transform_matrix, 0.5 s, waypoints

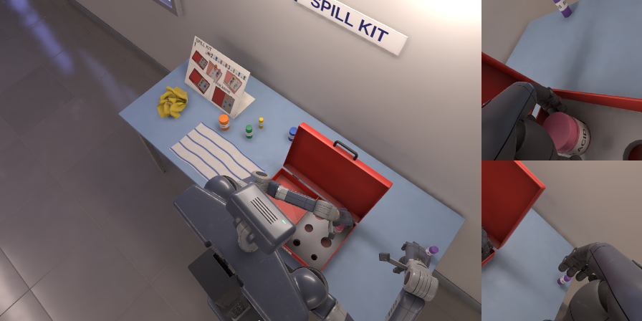R 404 -358 1231, 0 0 -100, 97 26 0, 70, tips 15 4 124, 21 89 126, 4 89 125, -12 90 122, -28 92 108. L 471 -128 880, 0 0 -100, -78 62 0, 60, tips 15 -9 124, 24 -84 126, 6 -84 125, -10 -40 66, -21 -39 59. Base. Camera -109 -190 2393, 27 37 -89, 76 -65 -4
right matrix: -0.258 0.966 0.000 0.404 0.966 0.258 0.000 -0.358 0.000 0.000 -1.000 1.231; gripper: 0.070; thumb: 0.015 0.004 0.124; index: 0.021 0.089 0.126; middle: 0.004 0.089 0.125; ring: -0.012 0.090 0.122; little: -0.028 0.092 0.108
left matrix: -0.620 -0.785 0.001 0.471 -0.785 0.620 -0.001 -0.128 0.000 -0.001 -1.000 0.880; gripper: 0.060; thumb: 0.015 -0.009 0.124; index: 0.024 -0.084 0.126; middle: 0.006 -0.084 0.125; ring: -0.010 -0.040 0.066; little: -0.021 -0.039 0.059
base: 0.000 0.000 0.000

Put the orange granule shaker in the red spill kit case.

right matrix: -0.258 0.966 -0.001 0.405 0.966 0.258 -0.001 -0.358 -0.001 -0.001 -1.000 1.231; thumb: 0.015 0.005 0.124; little: -0.028 0.092 0.109
left matrix: -0.605 -0.796 0.001 0.470 -0.796 0.605 -0.001 -0.114 0.000 -0.001 -1.000 0.957; gripper: 0.069; thumb: 0.015 -0.003 0.124; index: 0.024 -0.090 0.126; middle: 0.006 -0.090 0.125; little: -0.022 -0.039 0.058
